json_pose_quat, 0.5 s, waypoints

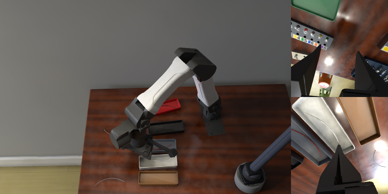R 338 -125 47, 7 2 -100, 47 88 5, 0. L 400 291 129, 3 -3 -100, -2 100 -3, 75. Camera 386 496 1235, -5 -60 -80, -99 15 -5
{"right": {"position": [0.338, -0.125, 0.047], "rotation": [0.034, 0.241, 0.970, 0.018], "gripper": 0.000}, "left": {"position": [0.400, 0.291, 0.129], "rotation": [0.014, -0.012, 1.000, -0.015], "gripper": 0.075}}

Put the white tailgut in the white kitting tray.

{"right": {"position": [0.338, -0.121, 0.021], "rotation": [0.005, 0.236, 0.972, -0.007]}}
